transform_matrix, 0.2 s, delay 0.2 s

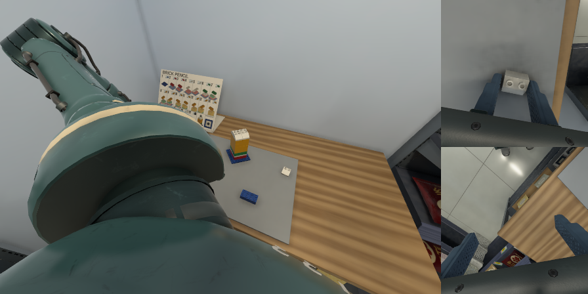R 346 -102 388, 0 0 -100, 0 100 0, 110. L 95 518 27, -1 0 -100, -94 -35 1, 37. Base. Head 60 43. Camera 70 72 573, 36 63 -69, 87 -50 0
right matrix: -1.000 0.000 0.000 0.346 0.000 1.000 0.000 -0.102 0.000 0.000 -1.000 0.388; gripper: 0.110
left matrix: 0.352 -0.936 -0.007 0.095 -0.936 -0.352 0.000 0.518 -0.003 0.007 -1.000 0.027; gripper: 0.037
base: 0.000 0.000 0.000
head: 1.050 0.757

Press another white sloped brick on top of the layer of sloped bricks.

right matrix: -1.000 0.000 0.000 0.346 0.000 1.000 0.000 -0.102 0.000 0.000 -1.000 0.387
left matrix: 0.352 -0.936 -0.007 0.095 -0.936 -0.352 0.000 0.518 -0.003 0.006 -1.000 0.030; gripper: 0.000
head: 1.048 0.757
